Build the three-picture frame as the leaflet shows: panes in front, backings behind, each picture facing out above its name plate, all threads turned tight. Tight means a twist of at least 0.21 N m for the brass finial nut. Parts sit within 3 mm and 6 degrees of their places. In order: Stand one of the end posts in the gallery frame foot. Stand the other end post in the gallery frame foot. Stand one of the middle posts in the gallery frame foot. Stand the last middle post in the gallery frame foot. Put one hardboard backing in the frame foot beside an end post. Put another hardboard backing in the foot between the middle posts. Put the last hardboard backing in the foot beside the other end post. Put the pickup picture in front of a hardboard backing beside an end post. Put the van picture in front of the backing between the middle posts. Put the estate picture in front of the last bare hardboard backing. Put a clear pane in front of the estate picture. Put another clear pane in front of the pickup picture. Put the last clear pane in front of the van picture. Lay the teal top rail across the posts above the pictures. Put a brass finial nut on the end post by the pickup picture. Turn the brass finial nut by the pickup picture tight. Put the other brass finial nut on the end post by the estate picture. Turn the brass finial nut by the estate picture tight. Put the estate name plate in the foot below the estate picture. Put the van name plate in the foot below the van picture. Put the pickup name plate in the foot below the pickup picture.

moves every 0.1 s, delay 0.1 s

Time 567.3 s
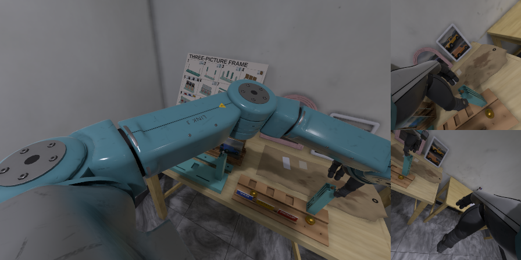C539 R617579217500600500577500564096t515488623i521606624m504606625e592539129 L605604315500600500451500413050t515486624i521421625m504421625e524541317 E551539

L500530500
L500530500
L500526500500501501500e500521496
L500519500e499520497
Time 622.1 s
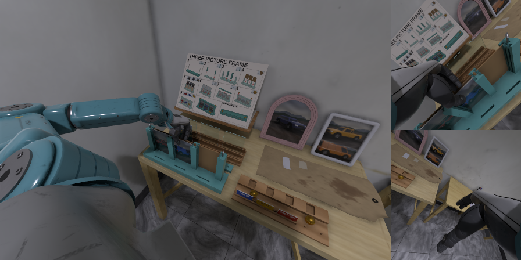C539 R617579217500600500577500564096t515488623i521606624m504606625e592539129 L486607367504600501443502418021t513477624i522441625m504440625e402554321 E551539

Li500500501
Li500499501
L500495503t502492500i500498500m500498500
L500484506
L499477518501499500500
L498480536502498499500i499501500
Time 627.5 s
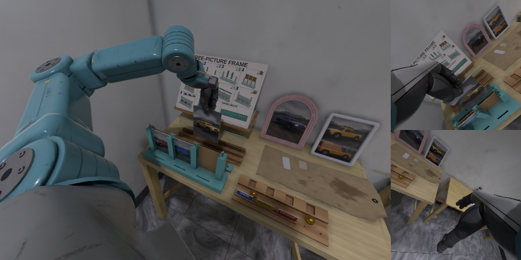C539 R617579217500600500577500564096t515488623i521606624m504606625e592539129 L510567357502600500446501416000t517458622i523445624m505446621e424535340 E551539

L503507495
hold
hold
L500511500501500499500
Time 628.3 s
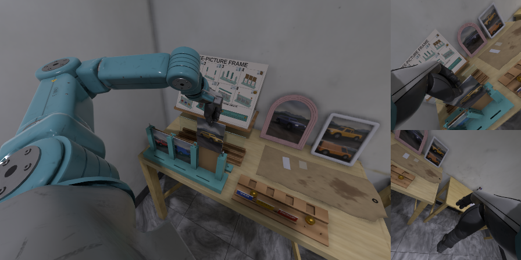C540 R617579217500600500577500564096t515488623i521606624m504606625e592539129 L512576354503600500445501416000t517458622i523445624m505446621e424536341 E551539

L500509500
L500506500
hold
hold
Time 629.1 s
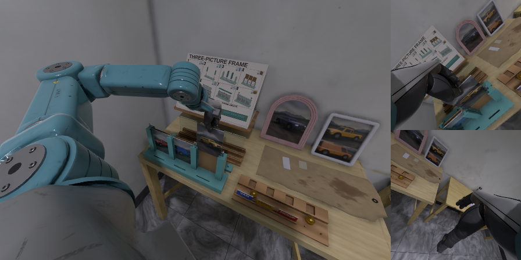C539 R617579217500600500577500564096t515488623i521606624m504606625e592539129 L512584354503600500445501416000t517458622i523445624m505446621e424538341 E551539

L500547499501501499500
L499542499
L499532499
L500522500
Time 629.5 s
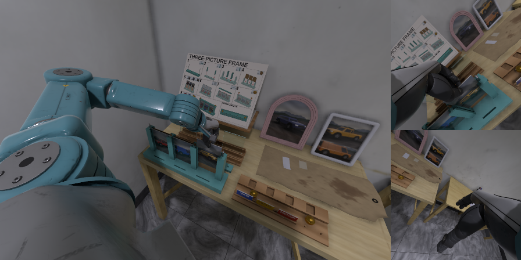C540 R617579217500600500577500564096t515488623i521606624m504606625e592539129 L512602353504600501445502417000t517458622i523445624m505446621e424541341 E551539

L500515500
L500507500
hold
L500500500
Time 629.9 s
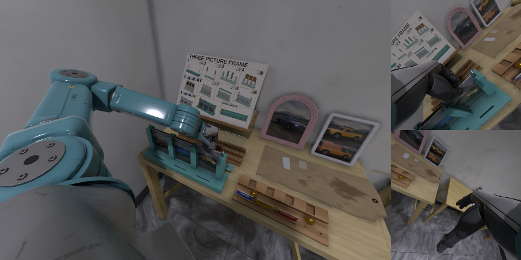C540 R617579217500600500577500564096t515488623i521606624m504606625e592539129 L512607353504600501445503417000t517458622i523445624m505446621e425542341 E551539

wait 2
Lt499506500i500496500m500495501
Lm501495500
Lt500505500i499496500
Lt499507500i500496500m501495501
Lt498510501i500498500m499497502
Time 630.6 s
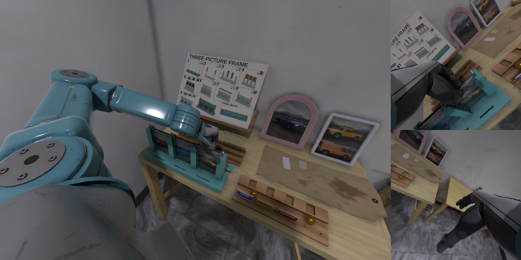C539 R617579217500600500577500564096t515488623i521606624m504606625e592539129 L512607353504600501445503417006t517463622i522442624m506442621e425542341 E551539

Lt497512502i500500501m499500502
Li499503500
Lm499502501
Lt499502500i499502500m499500501
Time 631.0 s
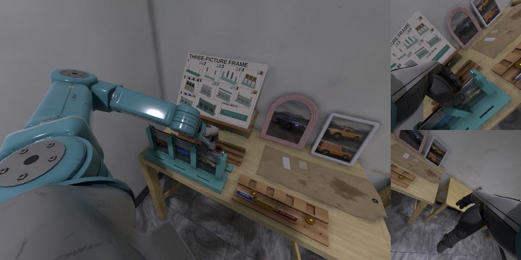C539 R617579217500600500577500564096t515488623i521606624m504606625e592539129 L512607353504600501445503417019t514474624i522440624m505440624e425542341 E551539

Lt499502500m499500502
Li500500501
Lt500501500i500499501m499499502
Li500498501m499498502
L500496501t502493500i500498501m500498500
L502486503
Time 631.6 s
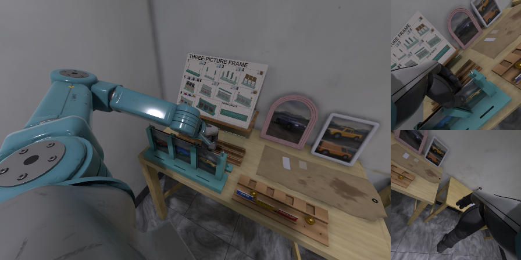C539 R617579217500600500577500564096t515488623i521606624m504606625e592539129 L512607353504600501445503417021t513477624i521441625m504442625e425542341 E551539

L511479511t502493500i500499500
L524479522502499500500t501494500e521491511
L534486531503499500500t500496499i500502499m500501500e534488515
L539494537503499499500t500499500i500499500m500499500e539492514
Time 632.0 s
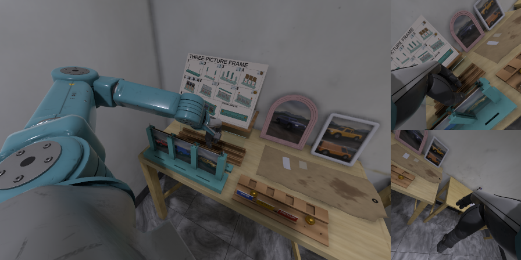C539 R617579217500600500577500564096t515488623i521606624m504606625e592539129 L517600358504600501445503417014t515469624i521440625m504440625e429540343 E551539

L541498539503499499500t500498500i500502500m500501500e542495513
L541500539503498499500t501493499i500504499m500502499e544496511
L539505536503498499500t501489497i499508498m500504499
L535513532503499499500t500501500i500498500m500499500
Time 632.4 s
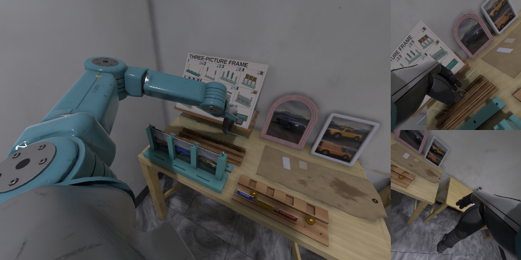C539 R617579217500600500577500564096t515488623i521606624m504606625e592539129 L534598374504600505447507416009t515466624i521442625m504441625e446537349 E551539

L524521523i500495501
L513523512502500499500t499507502m500497501
L504519504
L501510500
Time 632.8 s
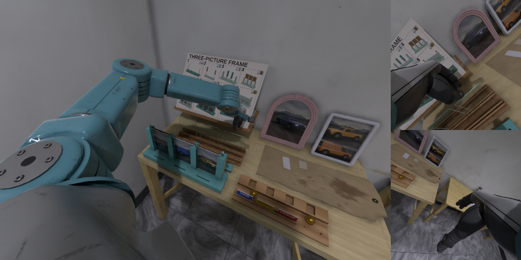C540 R617579217500600500577500564096t515488623i521606624m504606625e592539129 L544605384505600508448509415010t515466624i521440625m504440625e458540350 E551539

hold
hold
hold
L498510500
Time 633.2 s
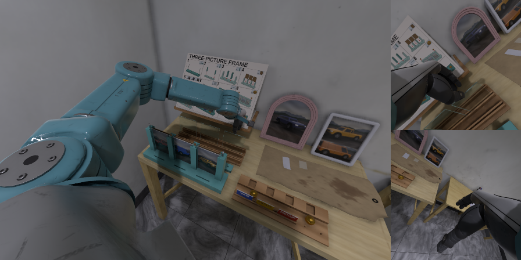C539 R617579217500600500577500564096t515488623i521606624m504606625e592539129 L545607384505600508448510415012t515467624i521440625m504440625e459541350 E551539

L497519499500499500500
L498520498
L499516498
L499509499
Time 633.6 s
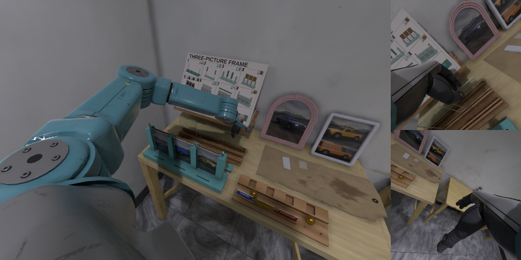C540 R617579217500600500577500564096t515488623i521606624m504606625e592539129 L544614384505600508449510415012t515467624i521440625m504440625e459544350 E551539

hold
hold
L500500500t500494500i500504500m500505499
Lt502487496i500508497m500508496
Lt502487496i500508497m500508496
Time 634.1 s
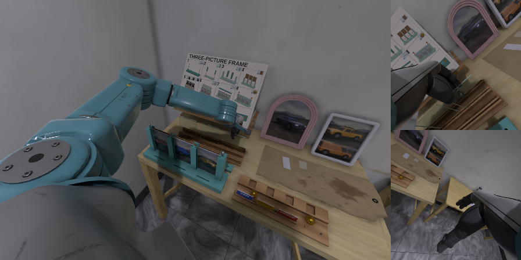C539 R617579217500600500577500564096t515488623i521606624m504606625e592539129 L544615384505600509449510415008t515465624i521441625m504442625e460545350 E551539

Lt502486495i500508497m501508496
Lt502488496i500508497m501507496
Lt502487495m501507496
Li500508497
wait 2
L501486500497500502500e501489500
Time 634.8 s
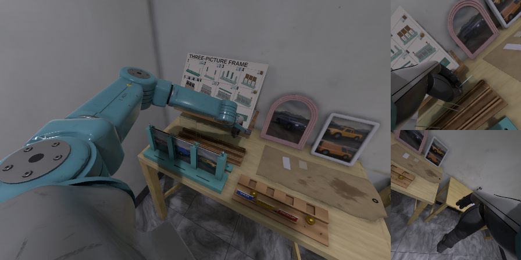C540 R617579217500600500577500564096t515488623i521606624m504606625e592539129 L544615384505600509448510415000t517458623i523446624m505446622e460545350 E551539

L501471501495500503500e499481500
L500454500496500502500e496478500
L498445498497501502500e490477499
L497437496
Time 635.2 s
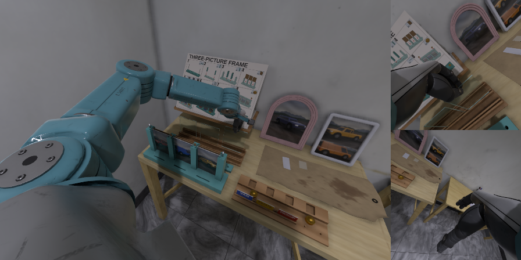C539 R617579217500600500577500564096t515488623i521606624m504606625e592539129 L544605384503600504448505415000t517458623i523446624m505446622e459539350 E551539

L496436494499501500500
L489439487
L480445480499501500500
L468459470e465490493
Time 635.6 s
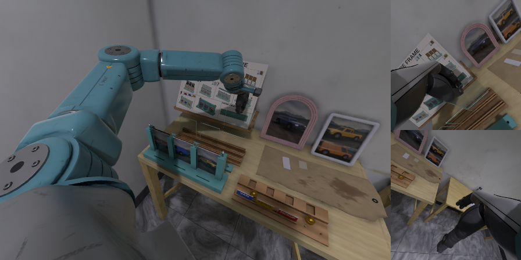C540 R617579217500600500577500564096t515488623i521606624m504606625e592539129 L541579380503600502447503415000t517458623i523446624m505446622e454530349 E551539

L459474462499501499500e459498491
L454488458e456507489
L453496458e456510486
L459501463e463512487
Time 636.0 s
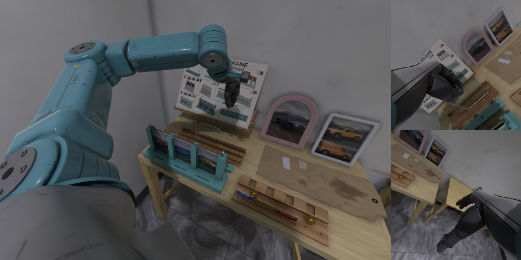C539 R617579217500600500577500564096t515488623i521606624m504606625e592539129 L526566366504600502446504416000t517458623i523446624m505446622e437529346 E551539

L468503470
L479507481
L488510489
L495508495
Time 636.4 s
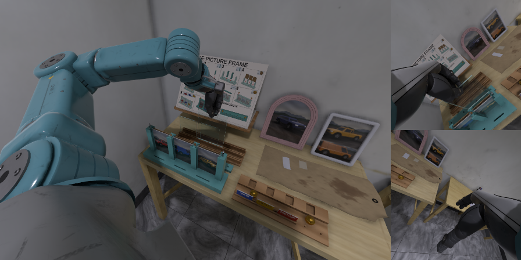C539 R617579217500600500577500564096t515488623i521606624m504606625e592539129 L512567353504600502446504416000t517458623i523446624m505446622e425534341 E551539

L499504499499501500500
hold
L500500500
hold
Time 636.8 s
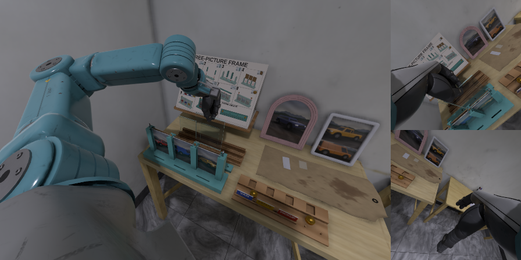C539 R617579217500600500577500564096t515488623i521606624m504606625e592539129 L511569352504600501445503416000t517458623i523446624m505446622e423535340 E551539

L500506500500499500500
L501517500
L500521500500499500500
L500517500
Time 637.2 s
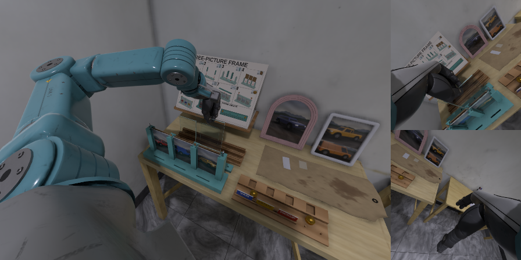C539 R617579217500600500577500564096t515488623i521606624m504606625e592539129 L511572352504600501446503416000t517458623i523446624m505446622e423536340 E551539

L500512500
L500511499
L500508499
hold
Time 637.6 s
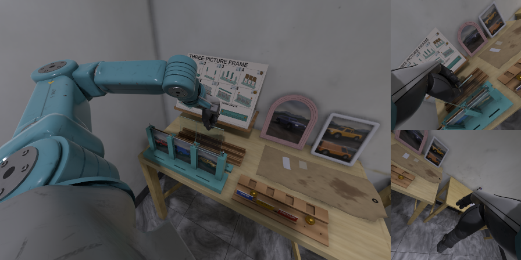C539 R617579217500600500577500564096t515488623i521606624m504606625e592539129 L511578352504600501446503416000t517458623i523446624m505446622e423537340 E551539

hold
L500500500
hold
L500502500
L500514500
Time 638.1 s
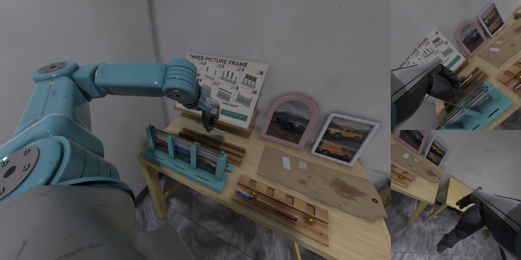C539 R617579217500600500577500564096t515488623i521606624m504606625e592539129 L511579352504600501446503416000t517458623i523446624m505446622e422538340 E551539

L500529500
L500543500
L500548500499500500500
L500542500
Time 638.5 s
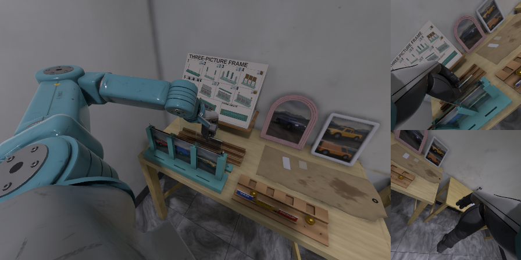C539 R617579217500600500577500564096t515488623i521606624m504606625e592539129 L511593352504600501446503416000t517458623i523446624m505446622e422539340 E551539

L500532500
L500522499
L499515499
L500508500
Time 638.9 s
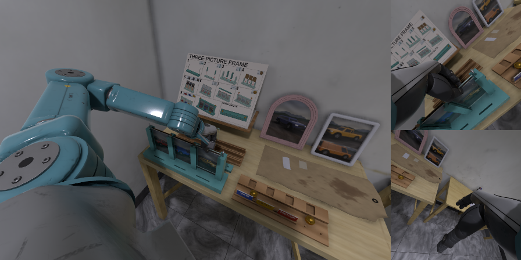C540 R617579217500600500577500564096t515488623i521606624m504606625e592539129 L511605352504600500446502416000t517458623i523446624m505446622e424542341 E551539

hold
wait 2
Lt499506500i500496500m500495501
Lt500505500m501495500
Lt500505500i499496500
